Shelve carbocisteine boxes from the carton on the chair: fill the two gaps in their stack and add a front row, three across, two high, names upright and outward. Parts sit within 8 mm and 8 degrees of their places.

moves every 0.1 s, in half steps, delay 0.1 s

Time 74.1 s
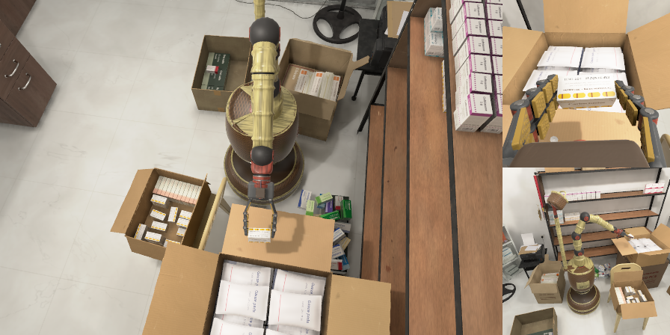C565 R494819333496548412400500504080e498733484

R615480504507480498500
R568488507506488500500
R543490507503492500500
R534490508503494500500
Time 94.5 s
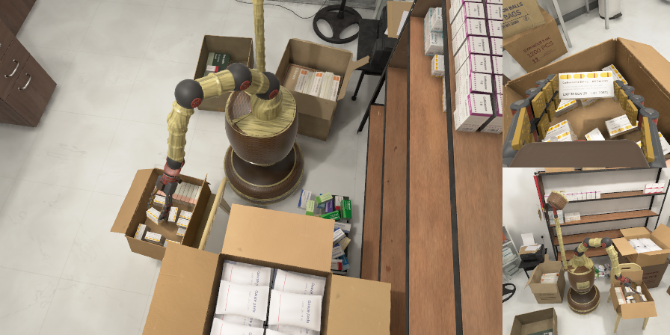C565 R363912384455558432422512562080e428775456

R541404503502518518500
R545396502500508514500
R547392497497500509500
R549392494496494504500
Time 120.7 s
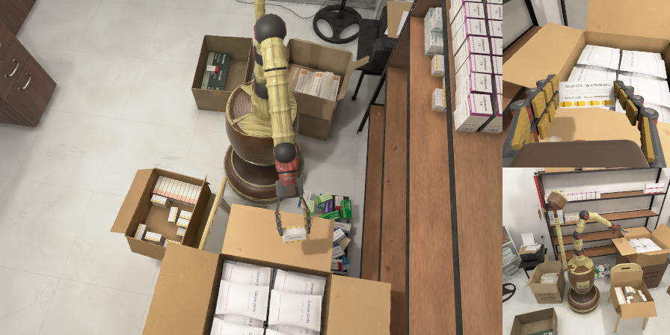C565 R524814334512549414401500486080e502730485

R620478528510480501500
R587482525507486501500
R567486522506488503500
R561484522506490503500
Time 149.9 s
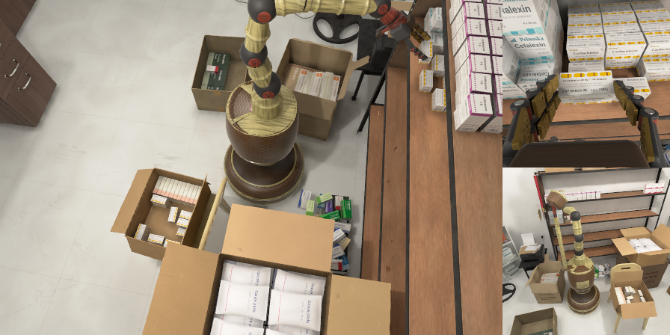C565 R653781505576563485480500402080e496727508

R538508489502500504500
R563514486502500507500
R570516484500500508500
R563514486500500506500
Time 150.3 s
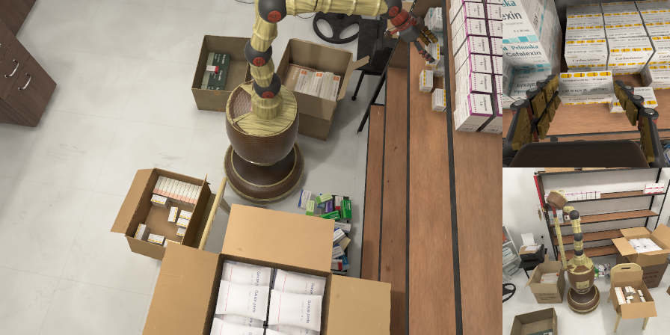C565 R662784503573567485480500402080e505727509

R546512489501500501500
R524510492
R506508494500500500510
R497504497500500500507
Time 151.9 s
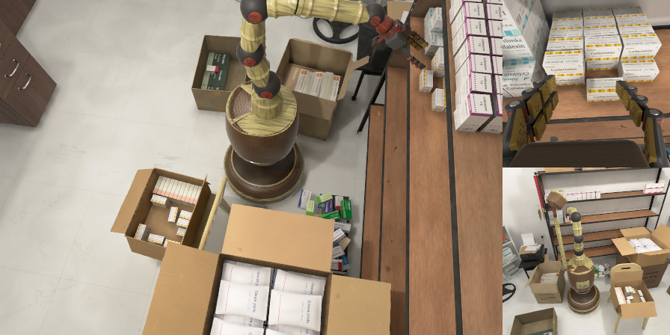C565 R647780491579560485481501402087e490727509

R487502435
R489496465
hold
hold
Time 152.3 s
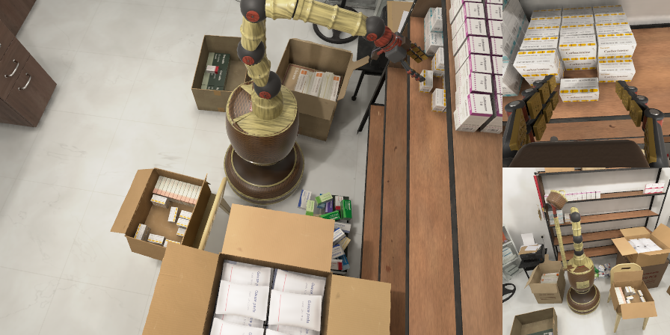C565 R645781480578560485481501402087e489727510

hold
R498498470499506499500
R495498438499512499500
R490500397500518497500
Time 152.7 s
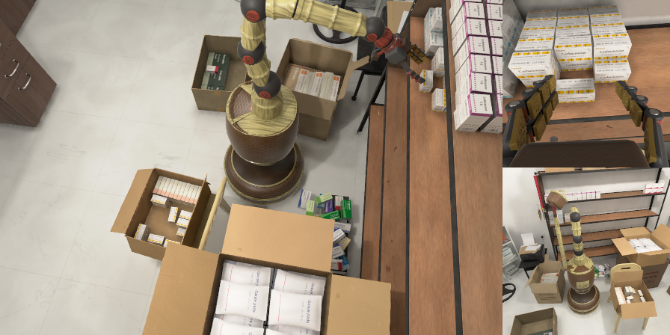C565 R645781476578560482478500403087e490727510

R487500369498524496500
R478502352498528496500
R469502349499528499500
R459504348499528499500
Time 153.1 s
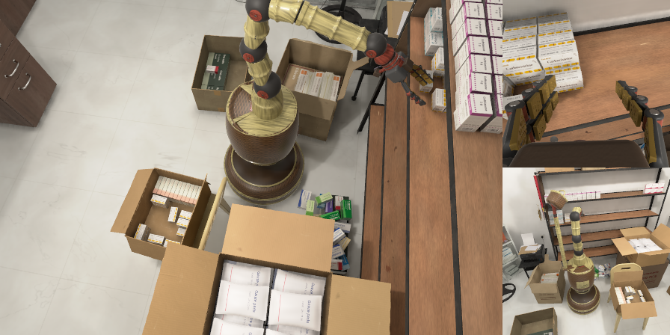C565 R643782450575559470462501407087e494727510

R451506351497530497500
R442510354497530497500
R435510359499530499500
R427510362497528500500
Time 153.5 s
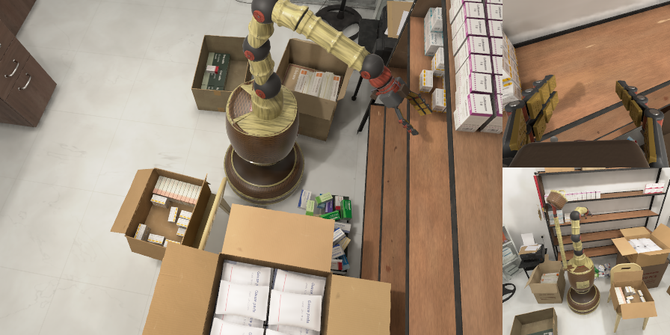C565 R633784419569557455445501417087e499727508

R420510366497528500500
R413512371499528501500
R406514375499530501500
R401518381499528501500
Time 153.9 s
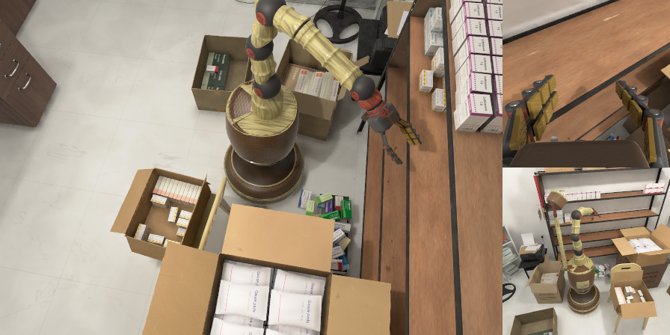C565 R619787395560557445432501427087e503727505

R396524385500528500500
R392530393500528500500
R390536398499528501500
R386540405500526503500
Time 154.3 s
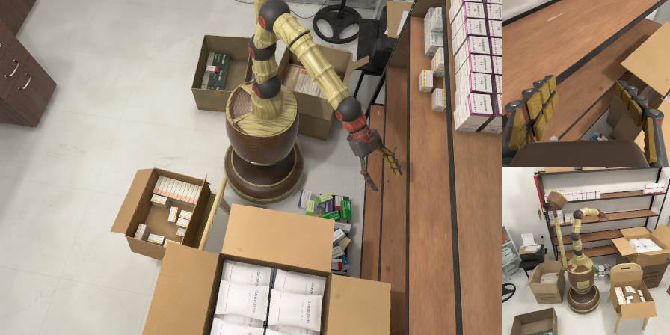C565 R599792371549558434419501441087e506728499

R380544411500526503500
R373544419501526501500
R371546427501526501500
R367542434499526501500
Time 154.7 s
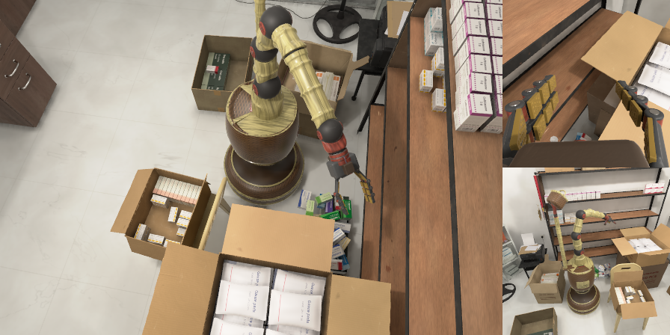C565 R572803350534559427409501458087e507729492

R363540441497524500500
R356536452494526500500
R349530459490526499500
R348526469486526498500e481502485
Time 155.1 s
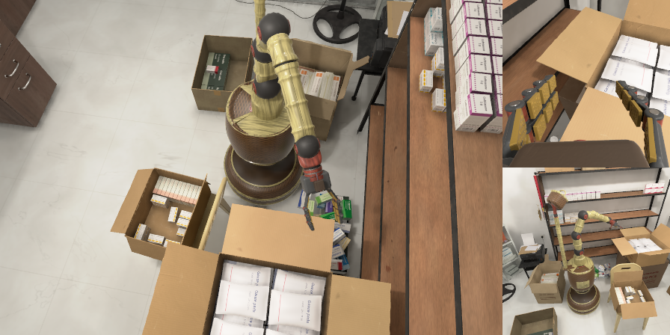C565 R544811338521557421403500475087e505731487

R344524476486526498500e483500483
R340520483486526500500
R336518490489526500500
R336518499492526500500
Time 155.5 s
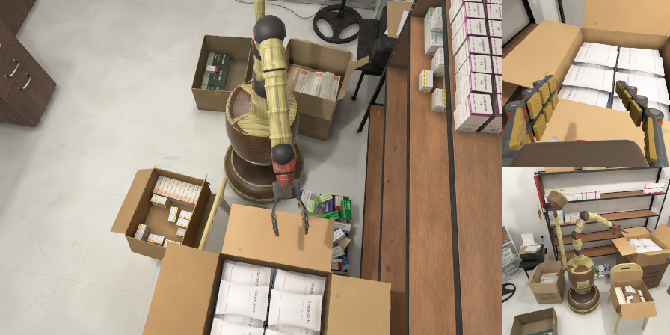C565 R514816333507549413400500492087e501731484

R339518507496526502500
R341522514499526501500
R342522521500526500500
R345524530503528500500
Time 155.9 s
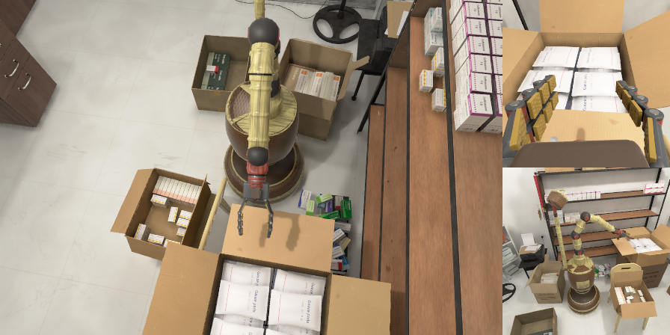C565 R481821334492547412400500509087e497732483

R348526538503528500500
R351532544503526500500
R354536549503526500500
R359540556503526500500
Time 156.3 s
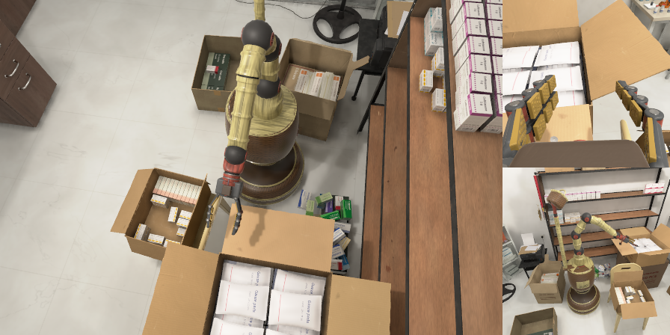C565 R454827340479548415403501525087e492733482

R363544563503526500500
R369548571504526501500
R373550576503526500500
R379554581503526500500
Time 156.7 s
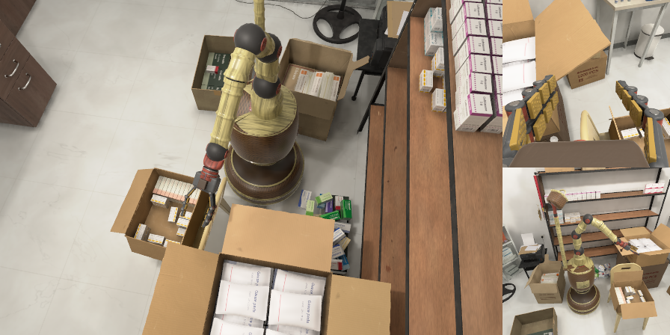C565 R423837354463551422410500543087e485735480

R383556585503526500500
R392556588501526501500
R403556587500524500500
R427544571500520500500
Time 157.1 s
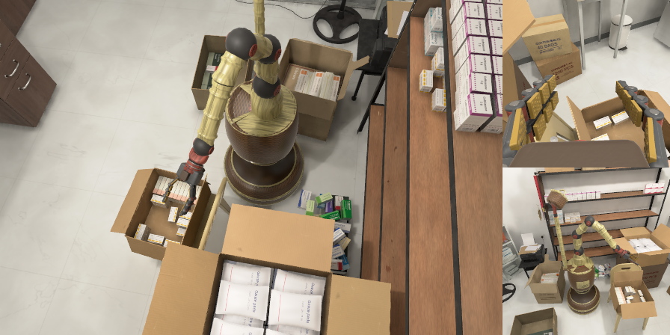C565 R399850371451552430419501558087e478738478

R452530551501514501500
R478512526
hold
R503498503
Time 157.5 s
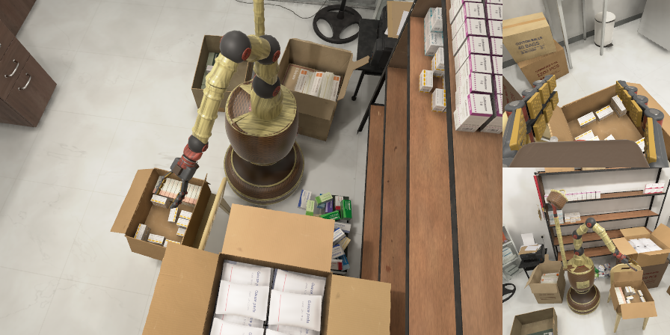C565 R390855380445552434423500564087e473740478

R503498503
R501498501
R498504496498494493500
R495512490500488486500
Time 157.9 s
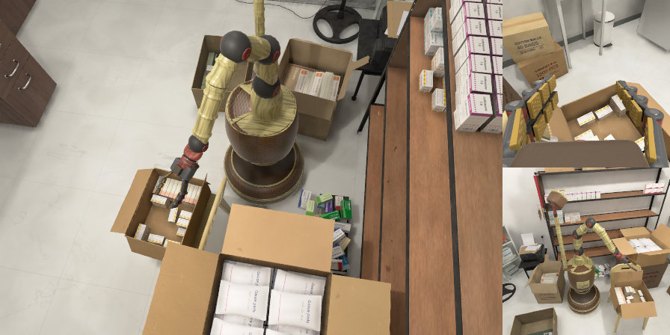C565 R390856380446552434423500564087e473741478

R491520489502486483500
R491522489507484481500
R493526487512484481500
R490528488518484487500
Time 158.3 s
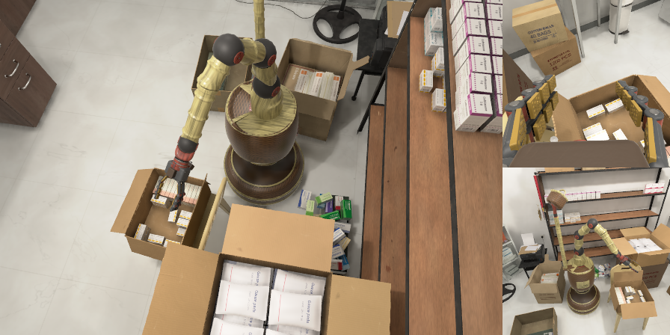C565 R388861377460560431417509556087e466741475

R490536485524486492500
R485544483527488495500
R480562475525490499500
R475582471523492499500
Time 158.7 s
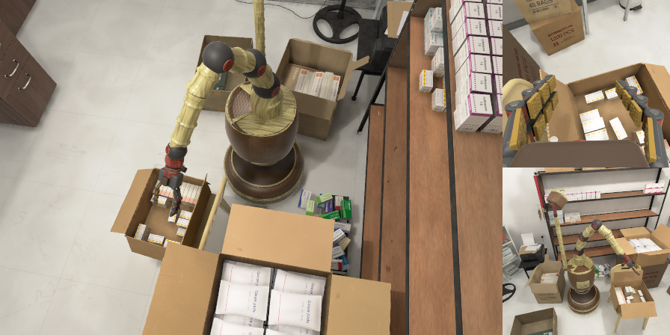C565 R385869373470574439413505549087e458742468

R474602467515490495500
R471608464505484491500
R474616467497478489500
R475616468493472487500
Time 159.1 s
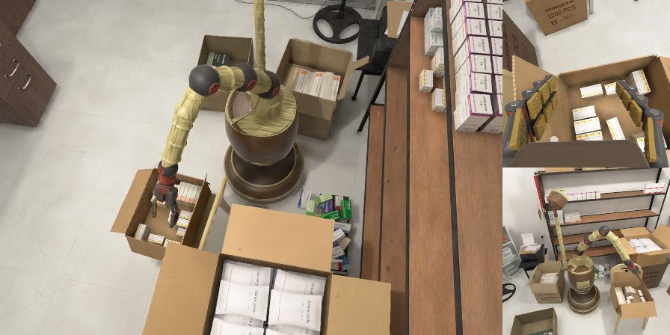C565 R379892366479580444409505541087e444754454

R478618471487470488500
R479620472481470491500
R482622478480474495500
R488620483480478498500
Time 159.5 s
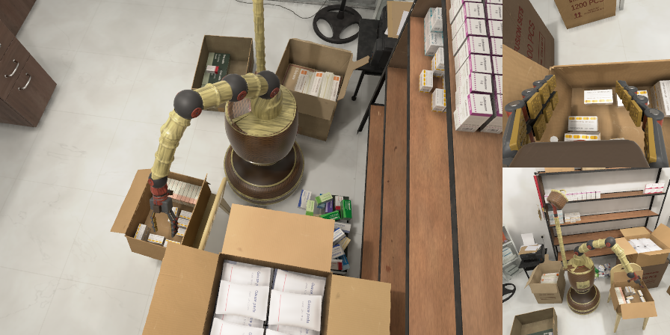C565 R374918359499576435403516520087e426778446

R494614489484484499500
R496606496490492502500
R499580499
R501554501496500502500
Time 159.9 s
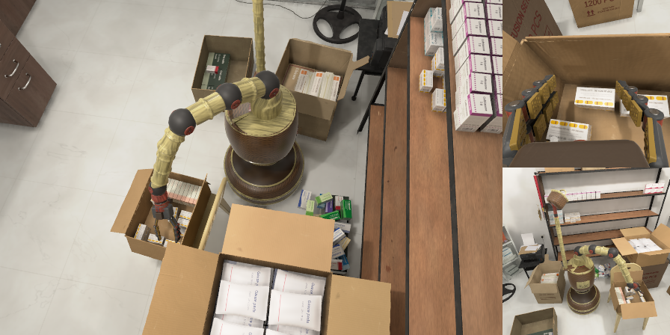C565 R372943357507571430402518509087e415804443

R501522501
hold
hold
hold
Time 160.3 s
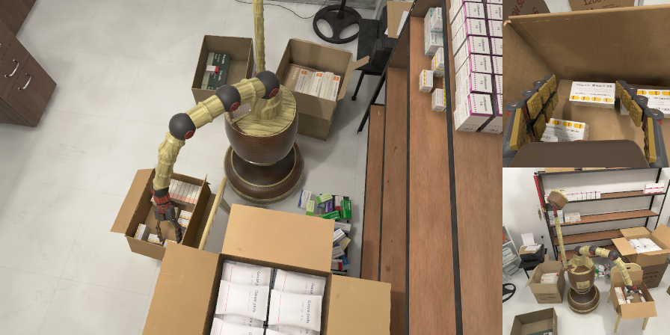C565 R372948357507570429402518508087e413811442

hold
hold
R503494500
R504494501
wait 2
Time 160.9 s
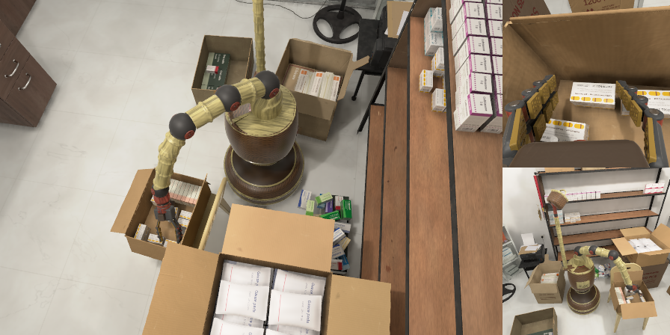C565 R373948357506570429402518509087e413811442

hold
R500516497500502500500
R498536496
R500540497
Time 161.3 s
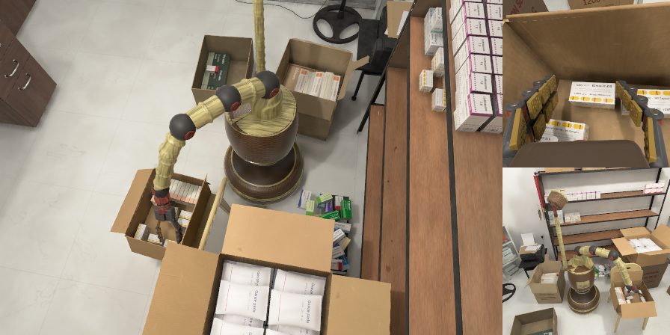C565 R373950357506570429402518509087e413812442

R499526499500502503500
R506510497500506506500
R514508497502508507500
R515504495503510508500
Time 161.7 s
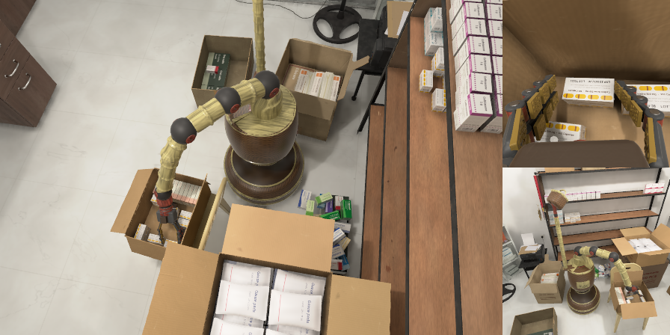C565 R373956356502570429402515512087e413817440

R513500495503508508500
hold
R504496501501502501500
hold
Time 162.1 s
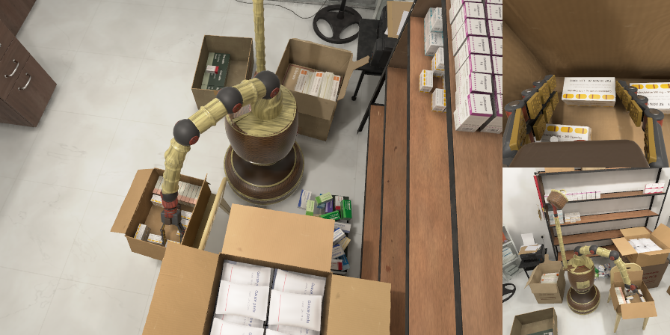C565 R375957355496571430402511516087e417816437

hold
R503500500500508508500
R503504503503516517500
R504510504505516515500
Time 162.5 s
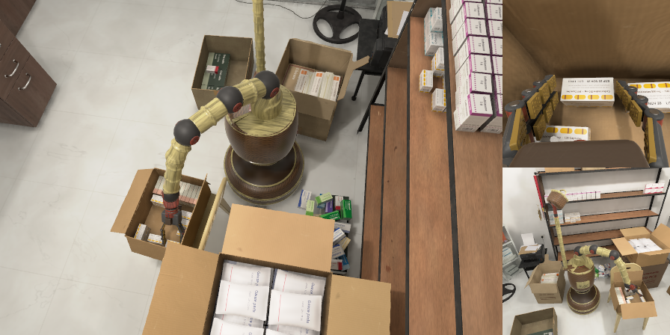C565 R375957355491571431402507520087e418815437

R503512503503510511500
R502510504
hold
hold
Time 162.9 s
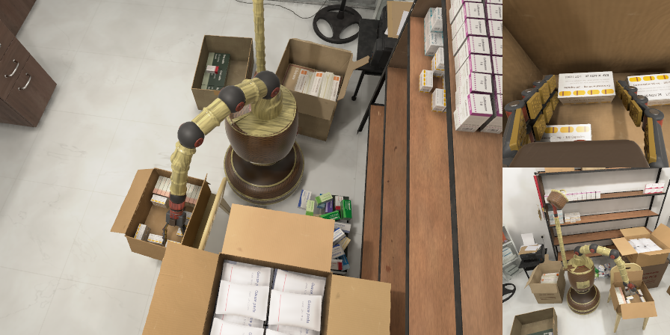C565 R375960356482572433404500527087e421816434

R503496500500500500491
R503496500
hold
hold
hold
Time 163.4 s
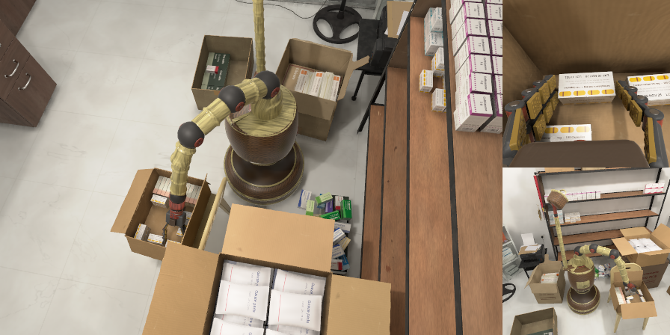C565 R375960356482572433404500527086e421816434

hold
R501496501500502500495
hold
R501492501500500500500
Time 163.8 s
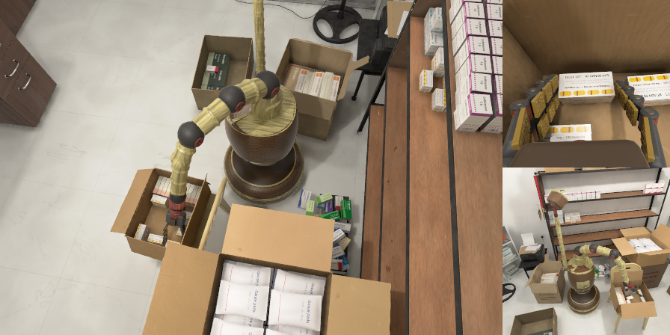C565 R375960356482572433404500527081e422816434

R501472501
R500444500
R501414501
R503398503
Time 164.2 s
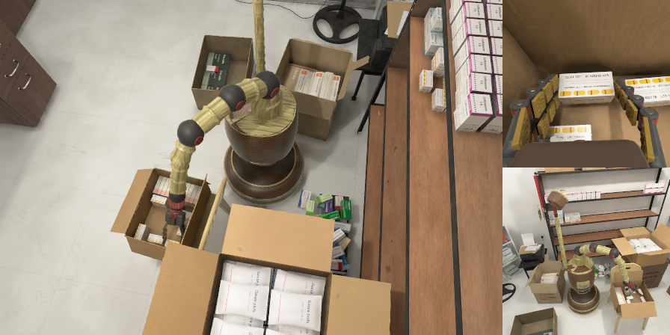C565 R375955356481572433404500527080e422811435

R506400508493508499500
R512414514484516496500
R513422521480524498500
R511416527480530501500
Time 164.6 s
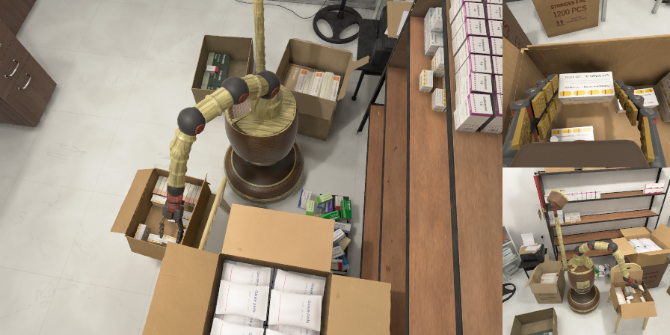C565 R376936357478569431405503533080e426795439

R508408532483532506500
R507402537488532510500
R507396537490530513500
R508390535495526514500
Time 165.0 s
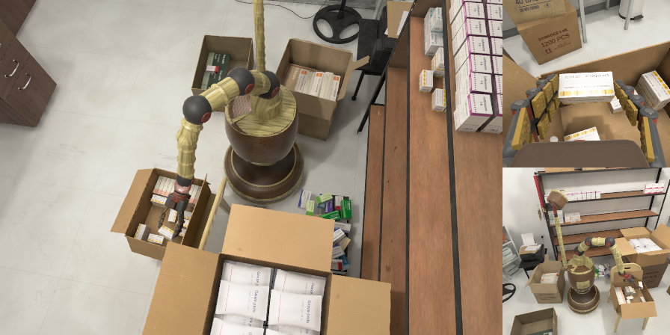C565 R377917364460559430415505552080e435781443

R516390532496518513500
R526392528495510509500
R539396526494504506500
R547398520496502504500
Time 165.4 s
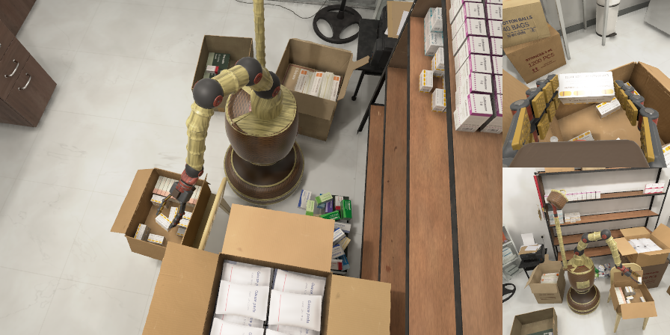C565 R381895371446552434423500563080e447764450

R540396522
R528390523
R519386526
R515392525501500499500
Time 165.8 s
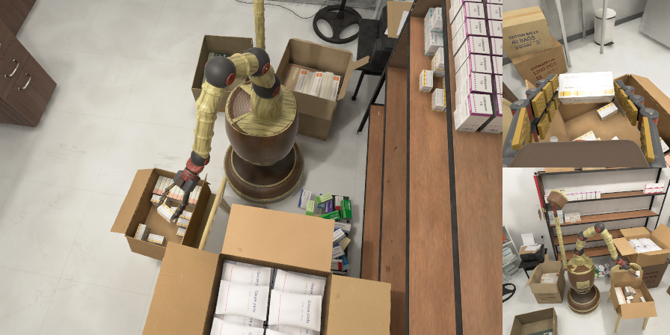C565 R388874376444550434423500564080e460749462

R510412521
R509436514503500497500
R504466507
R501484501
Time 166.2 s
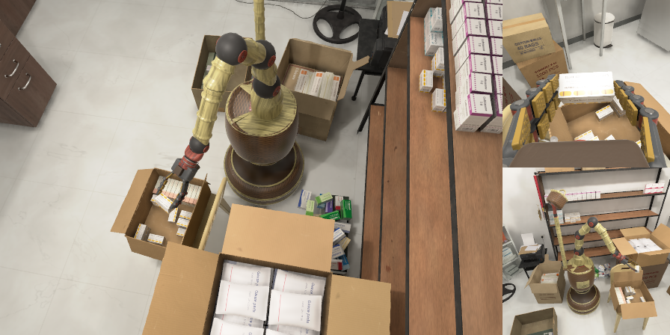C565 R391857380445551434423500564080e470738474

hold
hold
R519484485499496501500
R539470465499492501500
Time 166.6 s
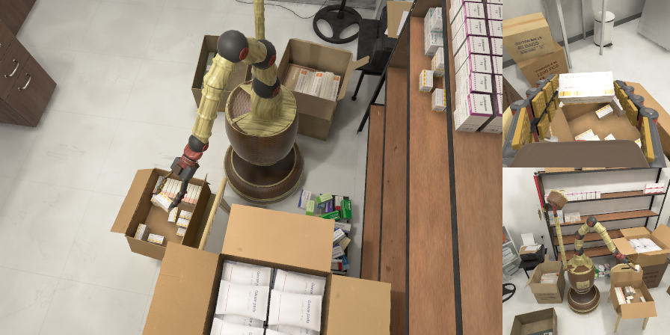C565 R391855380445552434423500564080e471737475

R564454442500486500500
R586446427500482500500
R601440419500478500500
R608440421500476500500
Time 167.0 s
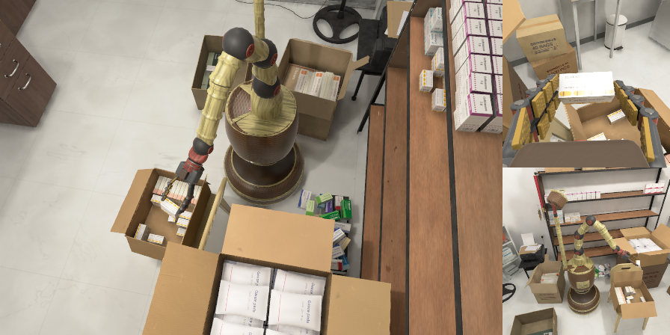C565 R402848369451552430418500558080e477735476

R613440425497476500500
R618444430497476500500
R623448434497476500500
R626450440497474500500
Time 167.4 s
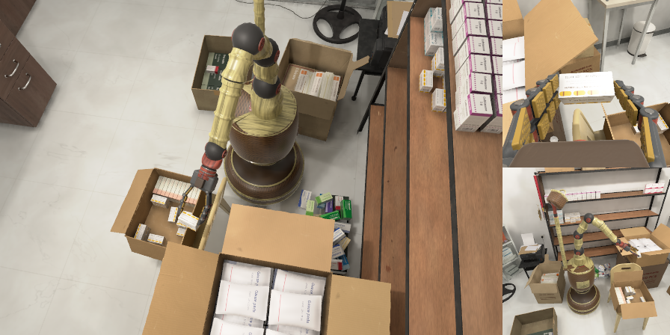C565 R425836353462551423410500544080e485732478

R632452446496474502500
R634454451496474502500
R637460457497476500500
R639466464496476499500
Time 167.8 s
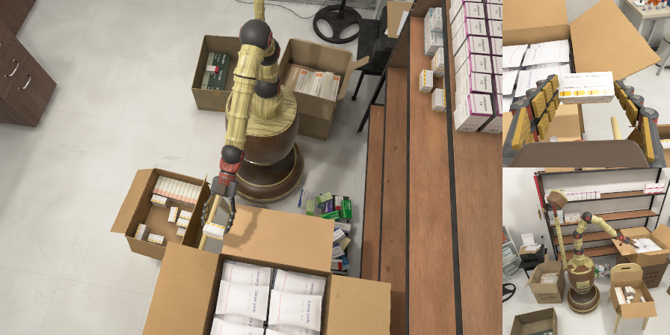C565 R452827341476549417404499528080e491731480

R644470471496474499500
R645470478497474500500
R645472483497474500500
R647474490497474500500
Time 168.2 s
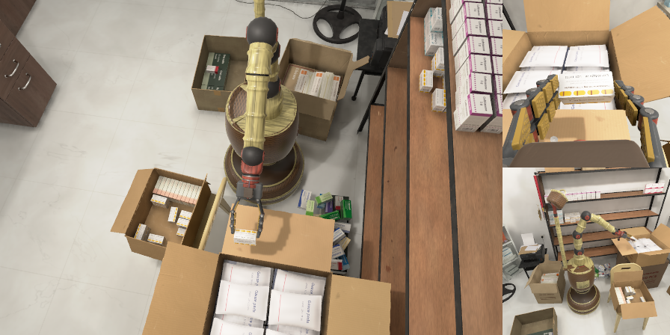C565 R481821334490548413401500511080e496730482

R647476496499474499500
R647476505500476497500
R646476512501476499500
R646476517504474501500
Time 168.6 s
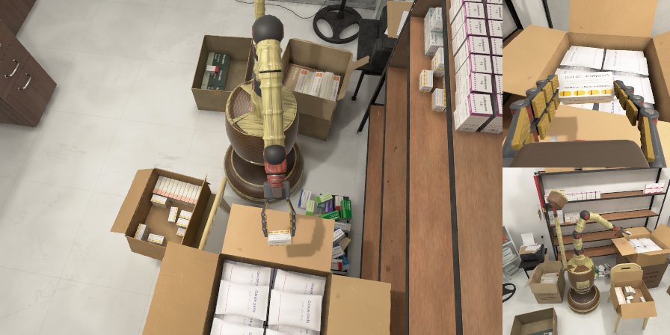C565 R511816333505547412400500494080e501729483

R645472524510474501500
R639472530513476501500
R615474532510480501500
R588478529507486501500
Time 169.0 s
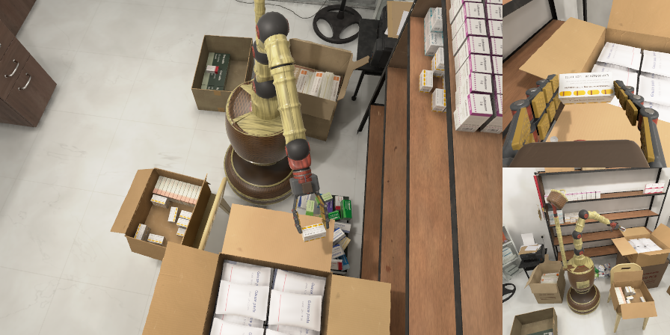C565 R536812336518551416402500479080e504728486

R573480528507488501500
R570478528506488503500
R589470540504484501500
R609462556503480500500
